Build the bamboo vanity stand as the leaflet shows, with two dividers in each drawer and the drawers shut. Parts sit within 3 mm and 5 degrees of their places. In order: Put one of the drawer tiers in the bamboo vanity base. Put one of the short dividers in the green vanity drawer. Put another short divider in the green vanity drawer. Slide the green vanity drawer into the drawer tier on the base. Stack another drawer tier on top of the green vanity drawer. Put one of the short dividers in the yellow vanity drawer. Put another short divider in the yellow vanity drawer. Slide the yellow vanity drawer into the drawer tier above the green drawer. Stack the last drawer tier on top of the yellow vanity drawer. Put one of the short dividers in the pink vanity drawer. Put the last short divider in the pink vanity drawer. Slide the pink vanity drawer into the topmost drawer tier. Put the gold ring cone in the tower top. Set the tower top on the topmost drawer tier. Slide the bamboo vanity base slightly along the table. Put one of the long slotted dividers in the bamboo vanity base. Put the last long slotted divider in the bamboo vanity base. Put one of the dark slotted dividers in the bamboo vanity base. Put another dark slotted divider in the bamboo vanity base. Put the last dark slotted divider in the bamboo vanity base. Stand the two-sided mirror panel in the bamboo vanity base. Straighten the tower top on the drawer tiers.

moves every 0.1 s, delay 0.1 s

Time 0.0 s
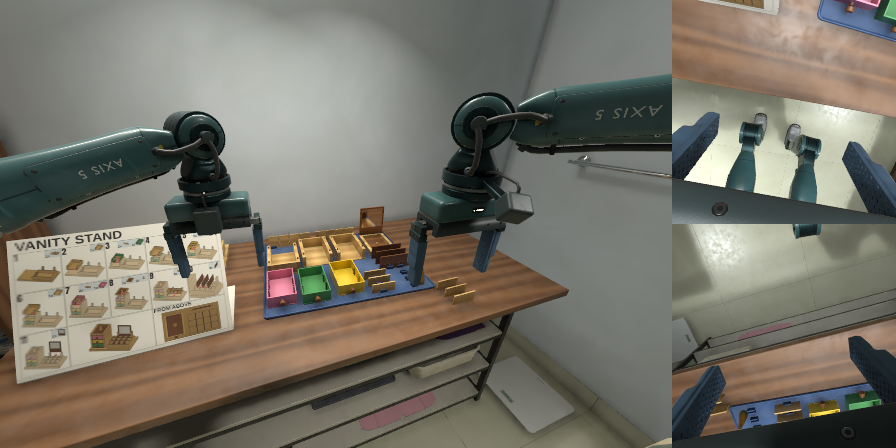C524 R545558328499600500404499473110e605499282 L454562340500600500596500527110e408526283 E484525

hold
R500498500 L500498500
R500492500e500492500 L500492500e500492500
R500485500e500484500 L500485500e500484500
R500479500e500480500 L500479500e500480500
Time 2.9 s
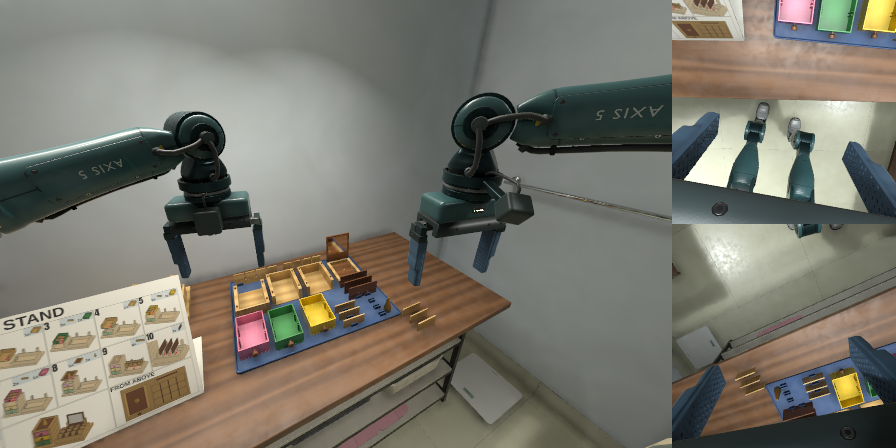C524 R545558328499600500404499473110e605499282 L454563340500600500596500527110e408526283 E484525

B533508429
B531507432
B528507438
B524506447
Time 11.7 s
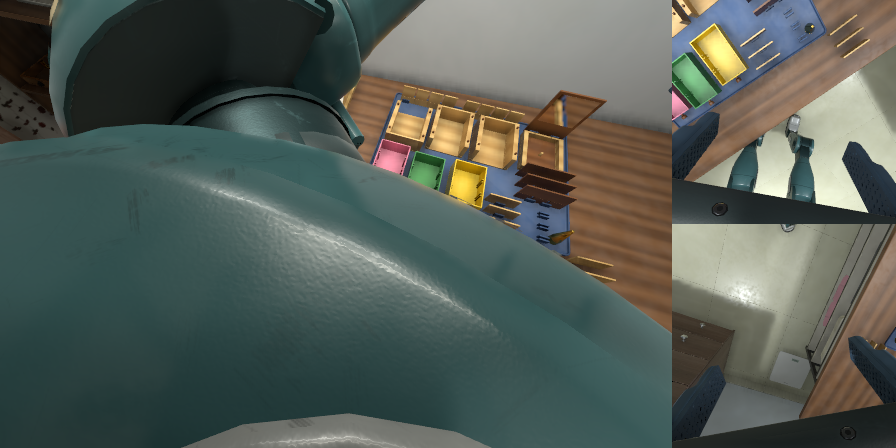C566 R607544206500600501476499597110e571485141 L605549299500600500541500409110e541512336 E566566

R500500500500518500500e500501500
R500500500500520500500
R500500500500522500500e501501500
R500500500500524500500
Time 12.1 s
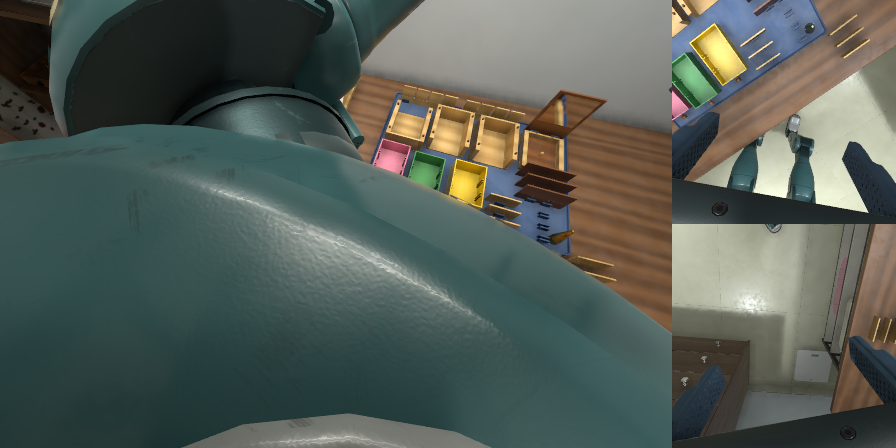C566 R607544206500600500506500600110e571485141 L605548299500600500541500409110e541512336 E566566

R500501500500525500500e501501500
R500500500500527500500e501502499
R500500500500529500500e501501499
R500499500500530500500e500500500
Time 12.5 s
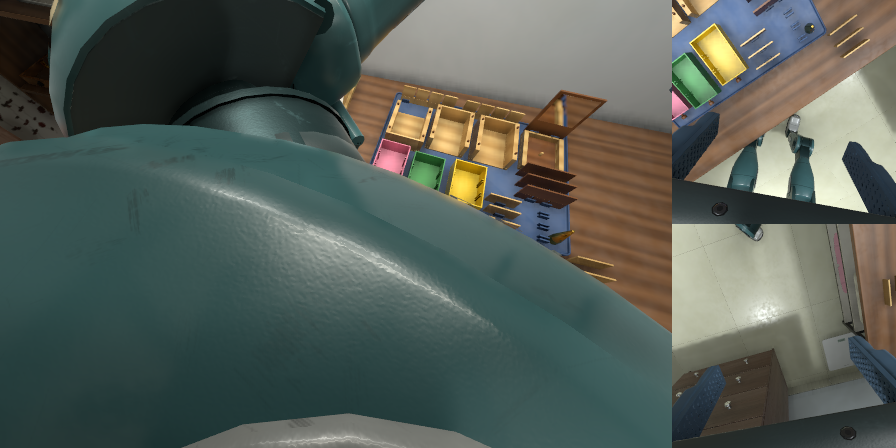C566 R607544206500600500544500590110e571485141 L605548299500600500541500409110e541512336 E566566

R500500500500531500500e500500500
R500500500500532500500e500500500
R500500500500533500500e500500500
R500500500500534500500e500500500
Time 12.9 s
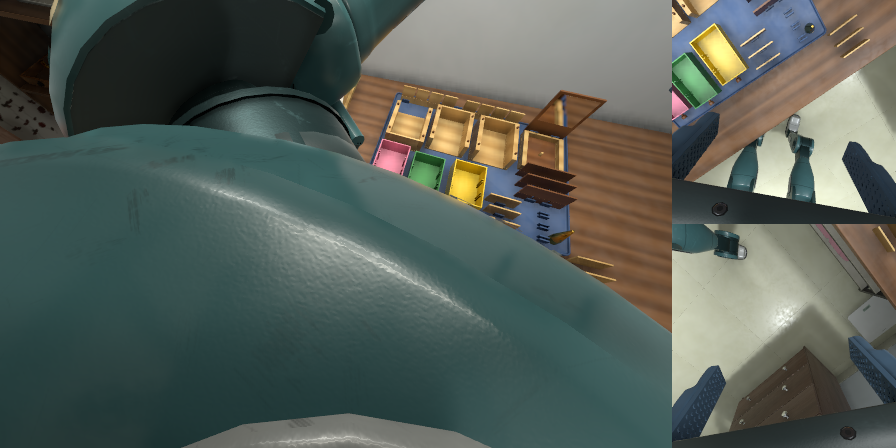C566 R607544206500600500581500559110e571485141 L605548299500600500541500409110e541512336 E566566

R500500500500535500500e501500500
R500500500500535500500e501500500
R500500500499535500500e500500500
R500500500499536500500e500500500
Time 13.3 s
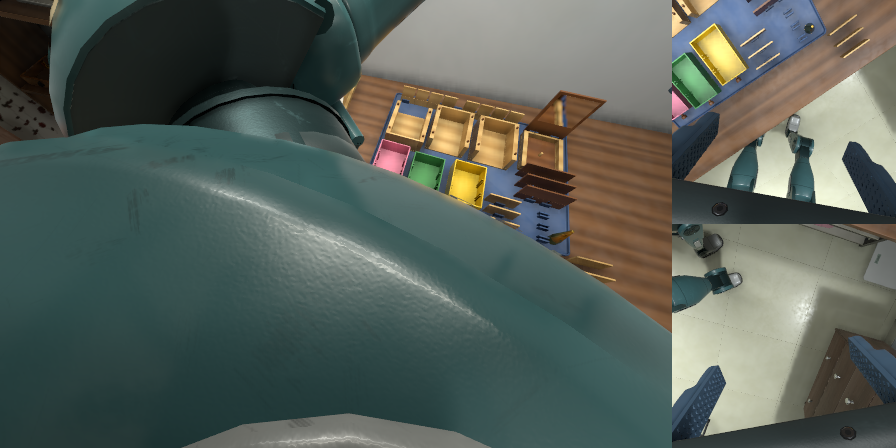C566 R607544206499600500600501509110e571485141 L605549299500600500541500409110e541512336 E566566

R500500500500536499500e500500499
R500500500500535499500e500500499
R500500500500535500500e500500500
R500500500500534500500e500501500
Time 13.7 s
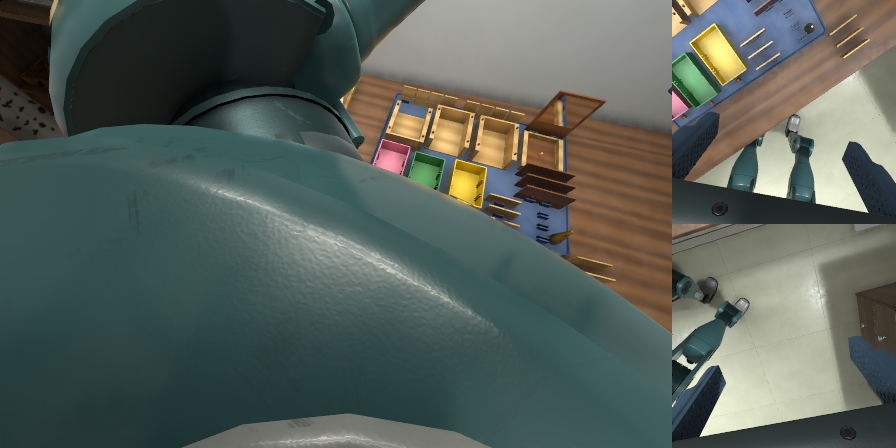C565 R607544206500600500590500456110e571485141 L605549299500600500541500409110e541512336 E566566

R500500500500533500500e500500500
R500500500500533500500e500500500
R500500500500532500500e500500500
R500500500500530500500e500500500
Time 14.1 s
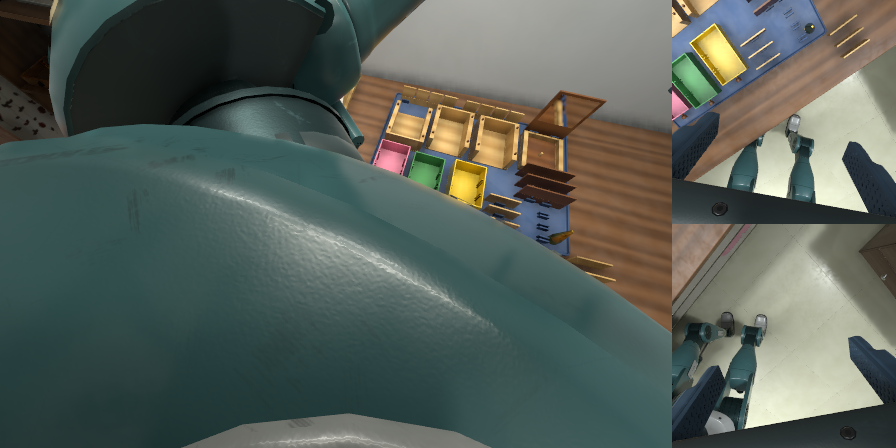C566 R607544206499600500557500418110e571485141 L605549299500600500541500409110e541512336 E566566

R500500500500529499500e500500500
R500500500500528499500e500500500
R500500500500526500500e500500500
R500500500500524500500e500500501
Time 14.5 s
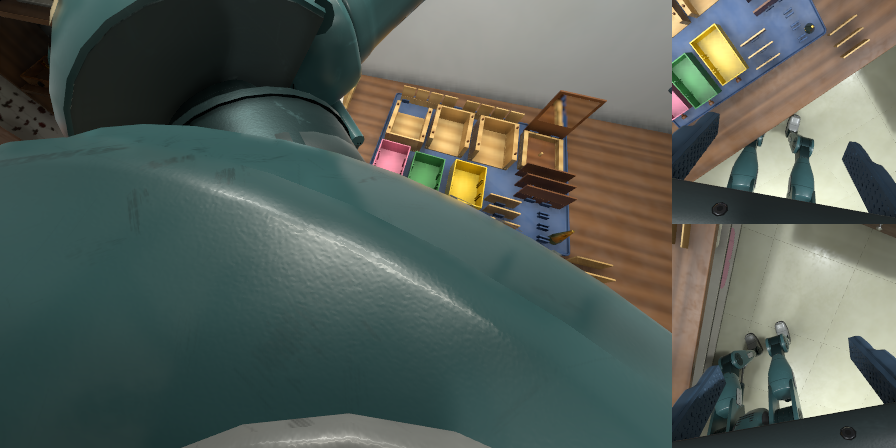C566 R607544206500600500516500401110e571485141 L605549299500600500541500409110e541512336 E566566

R500500500499523500500e501500500
R500500500500521500500
R500500500500518500500e500500500
R500500499500516500500
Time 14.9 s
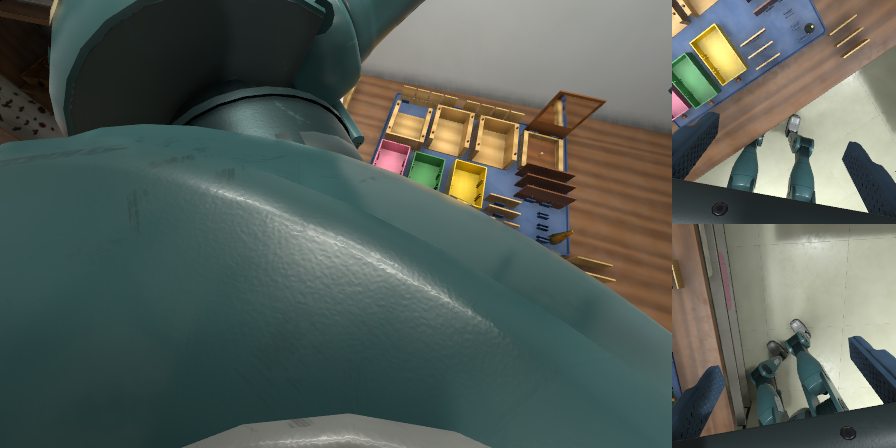C566 R607544206500600500482500402110e571485141 L605549299500600500541500409110e541512336 E566566

R500500500500514500500e500501500
R500500500500512500500
R500500500500510500500
R500500500500507500500e501501500
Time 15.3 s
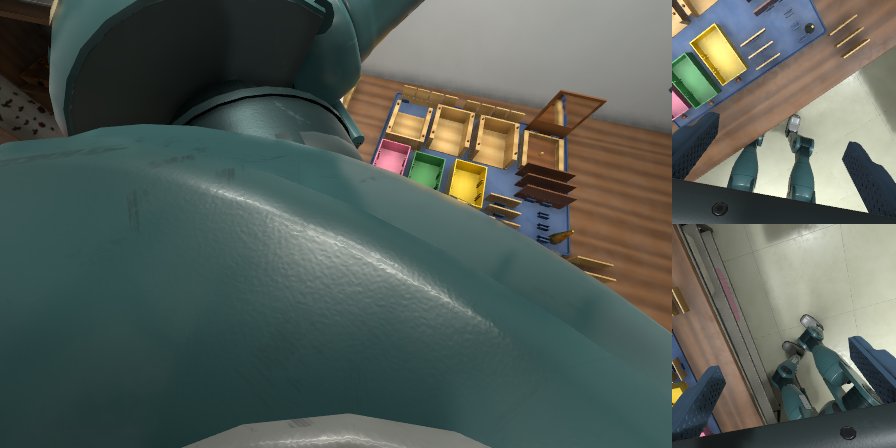C566 R607544206499600500462499407110e571485141 L605548299500600500541500409110e541512336 E566566

R500500500500504500500
R500500500500502500500
hold
hold
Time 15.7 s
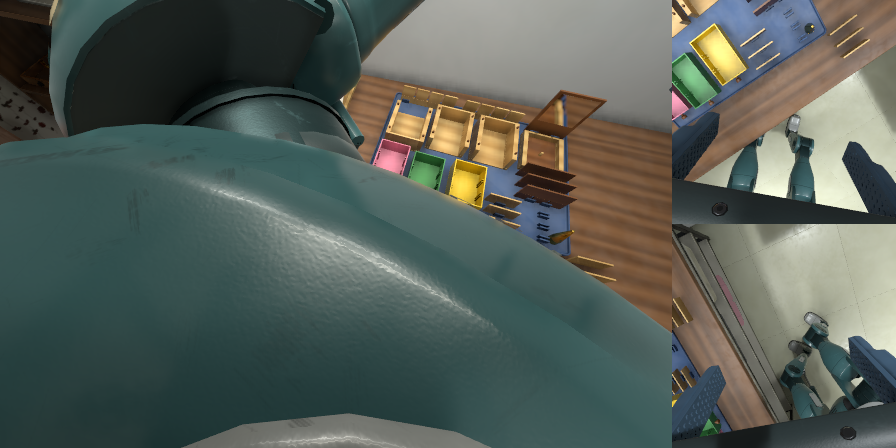C566 R607544206499600500457499410110e571485141 L605548299500600500541500409110e541512336 E566566

hold
E498497
E483479
E459448
E433417
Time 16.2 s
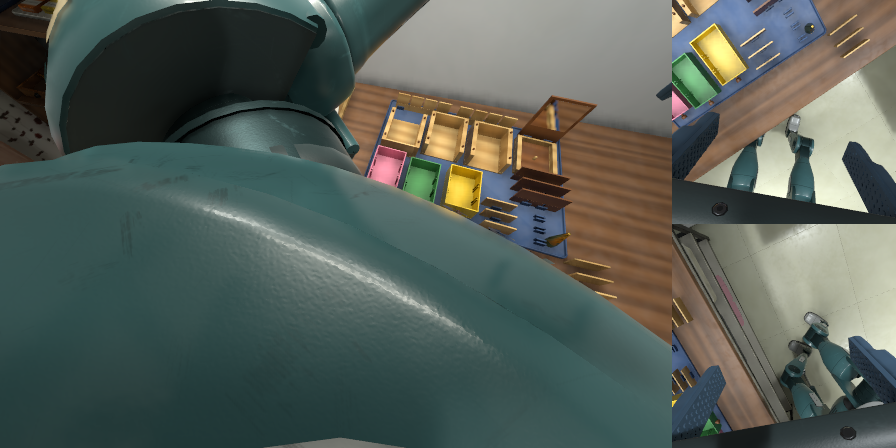C561 R608545212499600500463499407110e577486144 L600550304500600500547500412110e535513337 E562561

E419399
E420402
E439425
hold
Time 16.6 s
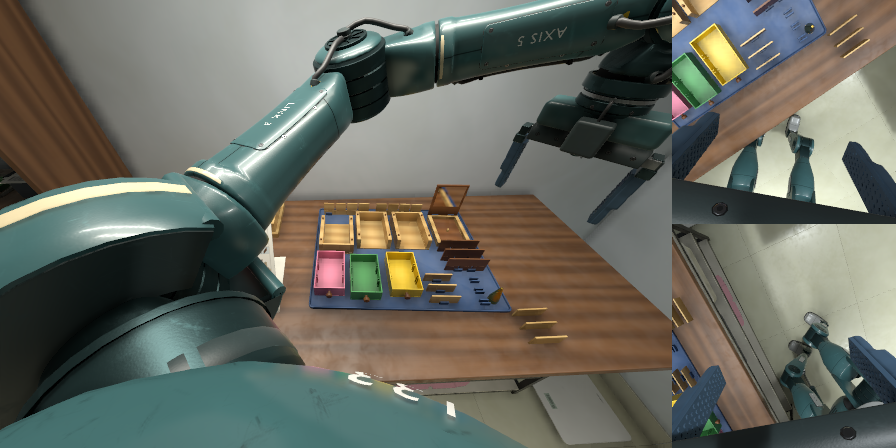C537 R610553243500600499495499400110e602494169 L572557327500600500573500431110e500521337 E543538

hold
hold
hold
hold
hold
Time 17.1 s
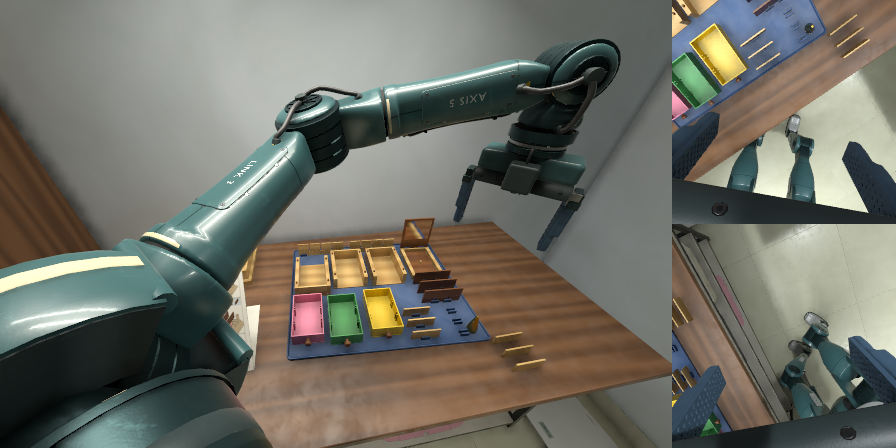C534 R609554248500600499500499400110e605495174 L567559330500600500576500435110e494522336 E540534

hold
L496507506500498500460
L491516514500495500460
L485525522500492500460
L481532528500490500460
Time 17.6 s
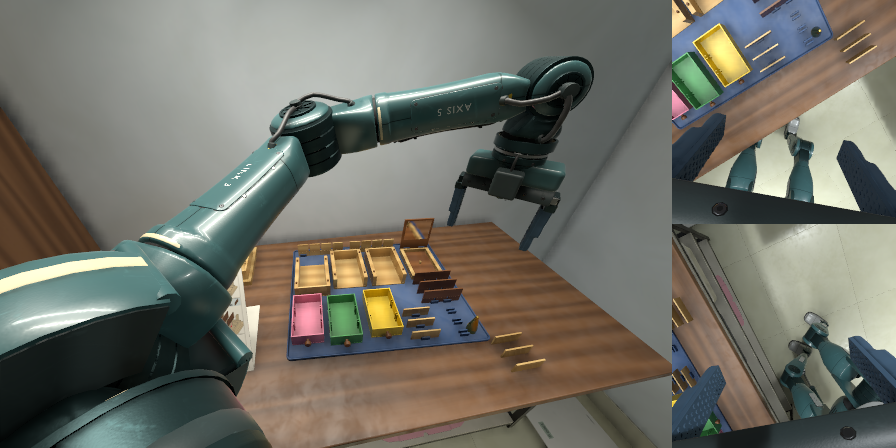C534 R609554248500600499500499400110e605495174 L563565336500600500581500441091e489526339 E540534

L478537532500488500460
L477538533500488500460
L477539533500488500460
L477539533500487500460
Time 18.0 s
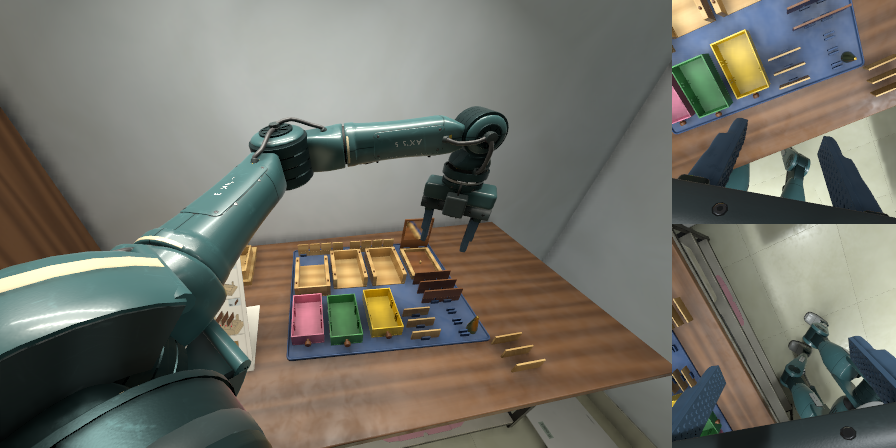C534 R609554248500600499500499400110e605495174 L554582351501600500590500457055e479534344 E540534

L477539534500488500466
L477539534500488500500
L477538534500487500500
L477538534500487500500
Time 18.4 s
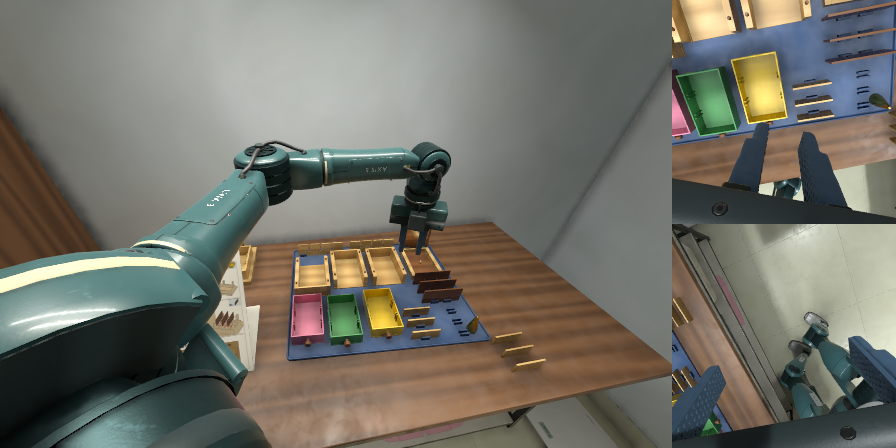C534 R609554248500600499500499400110e605495174 L543599366500600500597500475020e470543347 E540534

L477539533500488500500
L477539534501488500500
L477539534501488500500
L478538533500488500500
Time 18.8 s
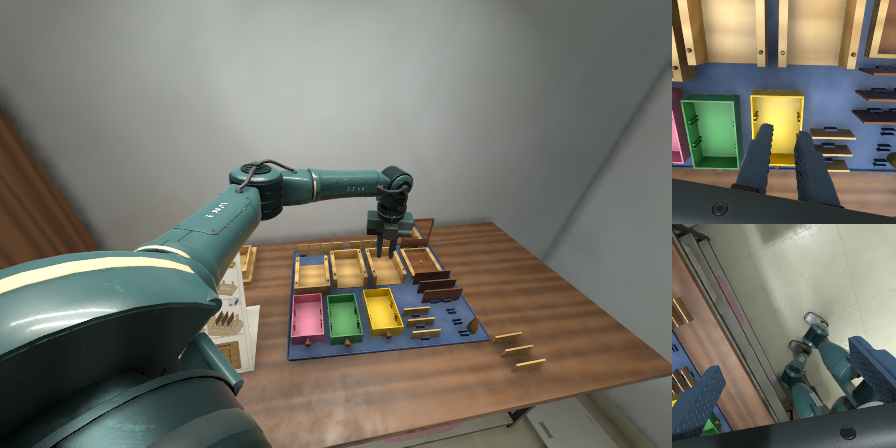C534 R609554248500600499500499400110e605495174 L533617381500600500600500494021e467551347 E540534

L479535531500489500500
L482532527501490500500
L489529518501493500500
L495526508
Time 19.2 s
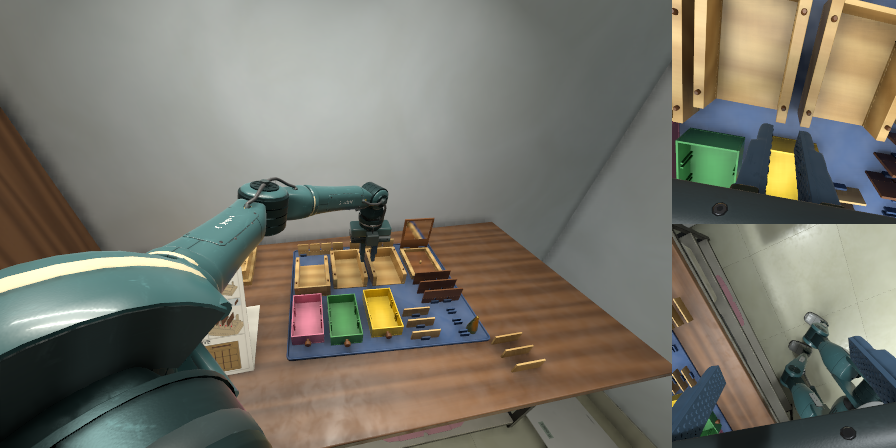C534 R609554248500600499500499400110e605495174 L526632393500600500600500509021e470558345 E540534

L499519503
L500512501
hold
hold
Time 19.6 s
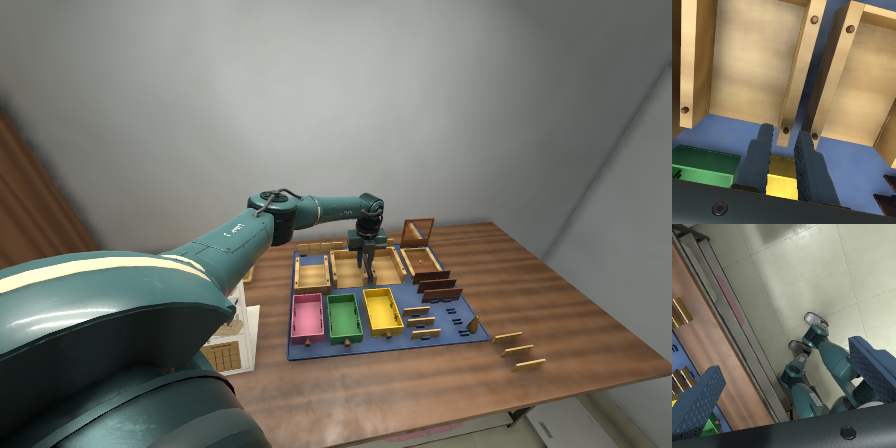C534 R609554248500600499500499400110e605495174 L525638393500600500600500509021e472561344 E540534

hold
hold
L502508500
L503517500
L502520500
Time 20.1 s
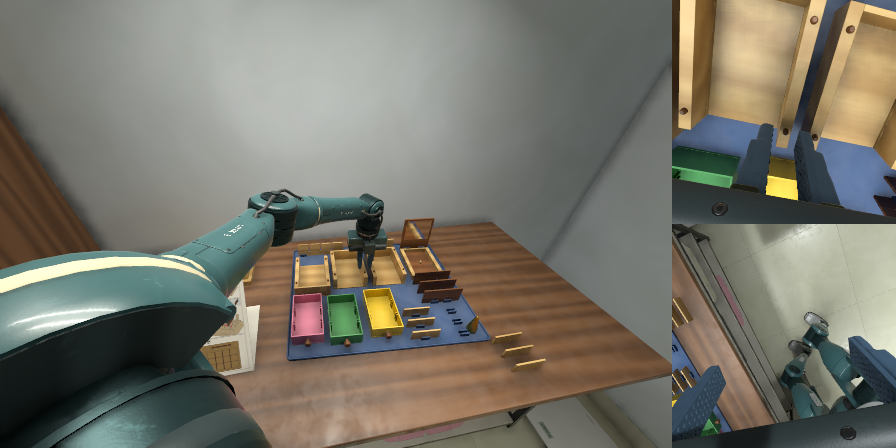C533 R609554248500600499500499400110e605495174 L526640394500600500600500509021e474563344 E540534

L500518500
L500516500500499500500
L500514500
L500508500
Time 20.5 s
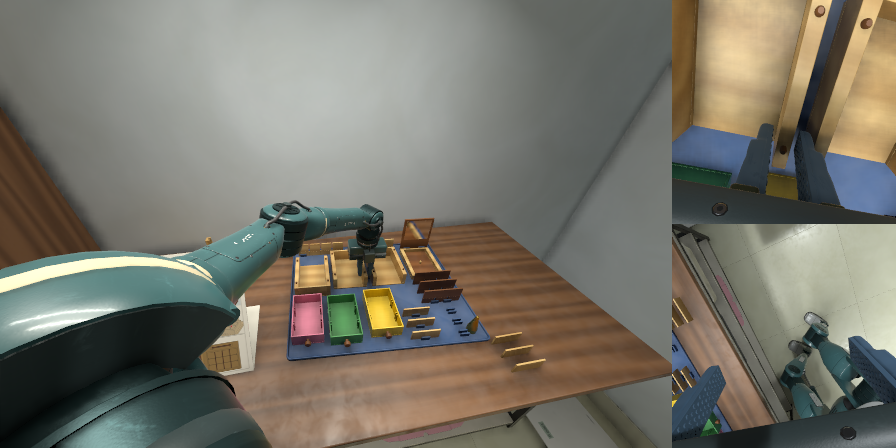C534 R609554248500600499500499400110e605495174 L526648393500600500600500510021e478567341 E540534

hold
hold
hold
L500500500500500500479
hold
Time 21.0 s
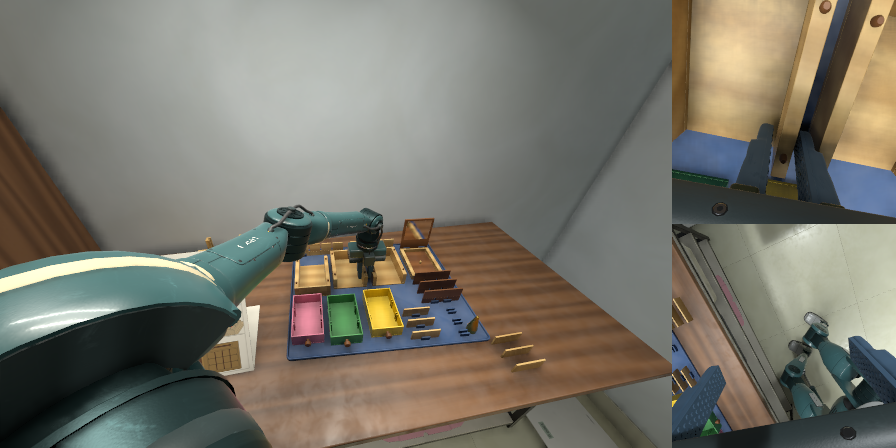C534 R609554248500600499500499400110e605495174 L526649393500600500600500510021e478567341 E540534

hold
hold
L500498500
L500489500
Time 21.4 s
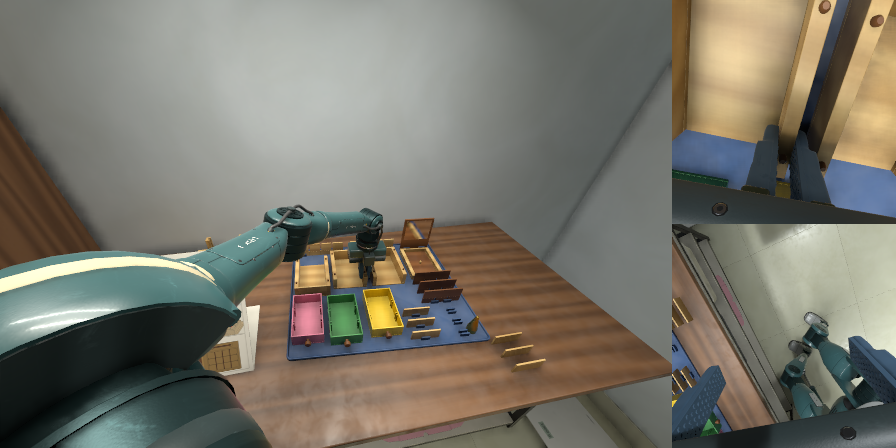C534 R609554248500600499500499400110e605495174 L526649393500600500600500510011e478567341 E540534

L500476500
L500462500
L497452500
L481456500500499500500e467473509
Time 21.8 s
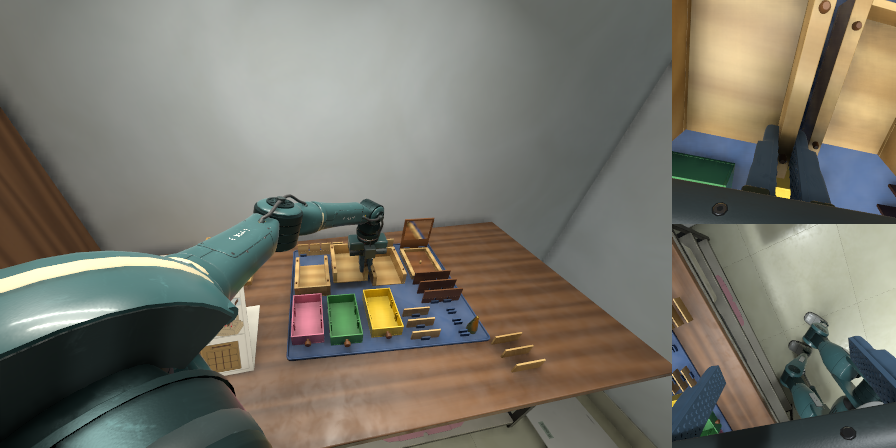C534 R609554248500600499500499400110e605495174 L526637393500600500600500510011e471559345 E540534

L463467501500498500500e457477507
L449480501499497500500
L443490501499496500500
L442494501500496500500
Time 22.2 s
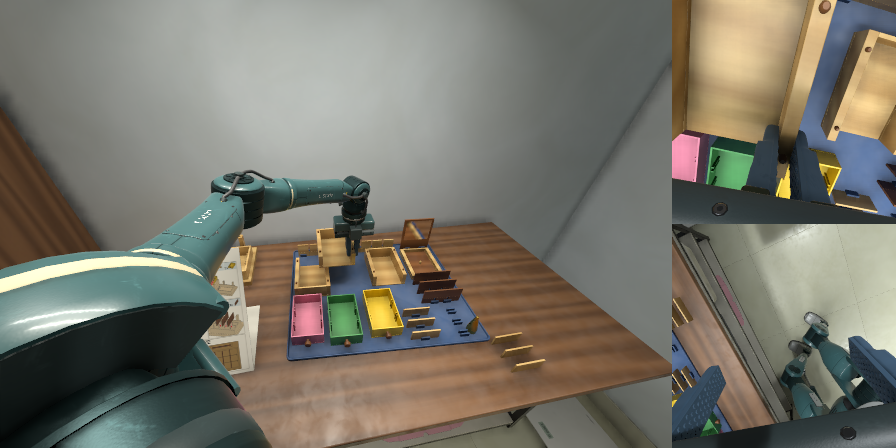C534 R609554248500600499500499400110e605495174 L508624394501600500599499513011e449552346 E540534

L442494501500496501500
L442493501500496501500
L441493501500497500500
L441494501499497500500
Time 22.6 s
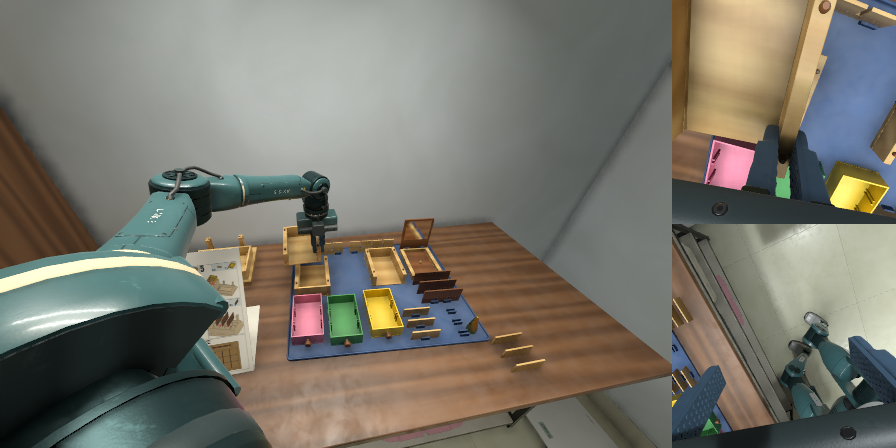C534 R609554248500600499500499400110e605495174 L482621395500600501598500519011e429549340 E540534

L442494502499496500500
L443494502500496501500
L442494501500496501500
L441494501500496500500
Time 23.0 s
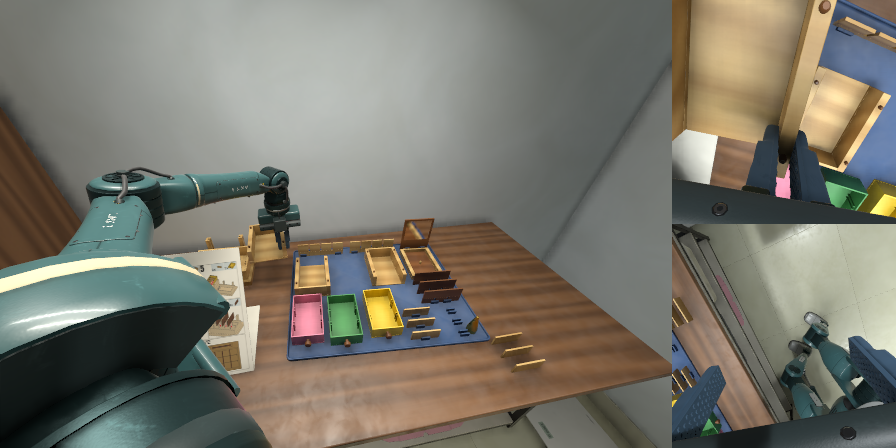C534 R609554248500600499500499400110e605495174 L456619396500600500597500525011e415547332 E540534

L441494501500496500500
L443495502500496501500
L446497502500497501500
L453502501500497501500
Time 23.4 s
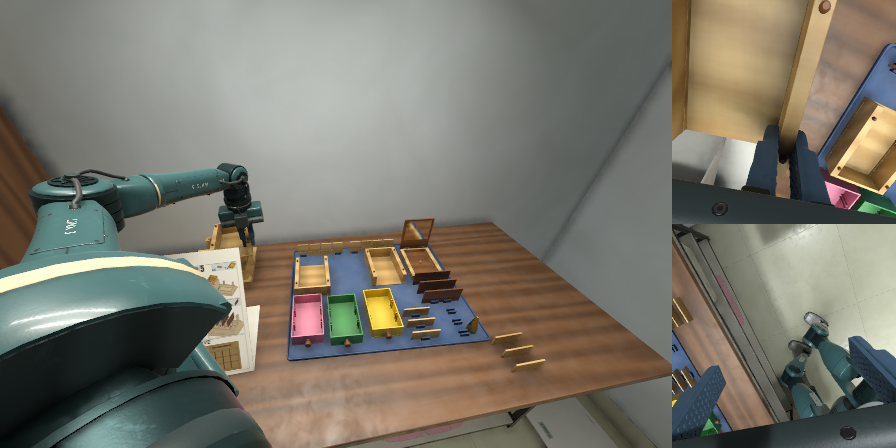C534 R609554248500600499500499400110e605495174 L430616396501600500595500530011e407545326 E540534

L461505501501497501500
L473507501
L484507501500499500500
L492505500
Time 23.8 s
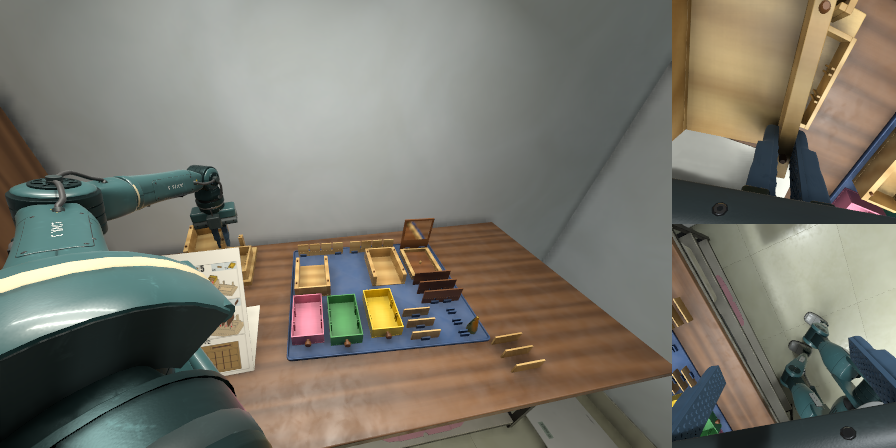C534 R609554248500600499500499400110e605495174 L415619397500600500594500533011e406545324 E540534

hold
hold
hold
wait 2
B495503498
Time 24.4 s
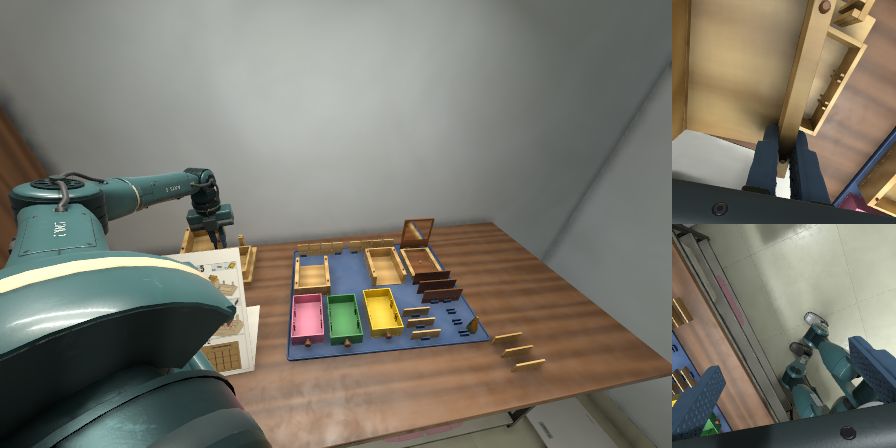C534 R609554248500600499500499400110e605495174 L414620397500600500594500534011e406545324 E540534

B486509494
B475516489
B466521485
B459526482
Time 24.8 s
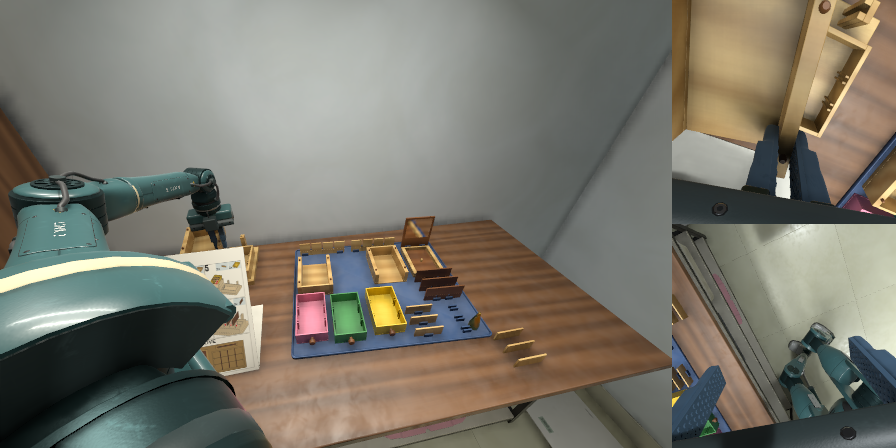C534 R609554248499600499500499400110e602495172 L414620397500600500594500534011e404545324 E540534

B453530479
B449533477
B447534477
B446535477
